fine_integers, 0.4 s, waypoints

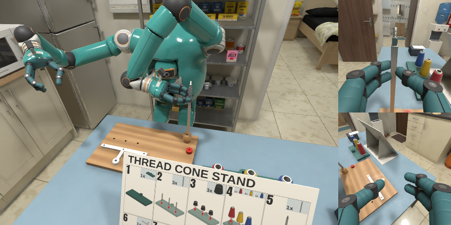R 555 -264 1128, 48 69 -53, 82 -57 0, 34, tips 0 -26 146, 12 25 147, -12 25 147. L 403 192 1046, -1 98 -22, 100 1 0, 4, tips 0 9 144, 12 -12 146, -12 -12 146. Base. Camera 962 313 1409, -75 -27 -60, -30 95 -4
55539,-26444,112756,-21404,-11251,-11812,3413,0,-2633,14589,1151,2500,14654,-1152,2481,14657,40335,19151,104593,-13547,-13768,-10898,389,0,908,14440,1151,-1193,14604,-1152,-1188,14612,0,0,0

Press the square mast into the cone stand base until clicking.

55555,-26413,112723,-21412,-11252,-11803,3417,0,-2629,14595,1152,2460,14691,-1152,2507,14691,47706,32694,106545,-13077,-14116,-10443,0,0,-1304,13171,1152,624,13766,-1152,635,13778,0,0,0
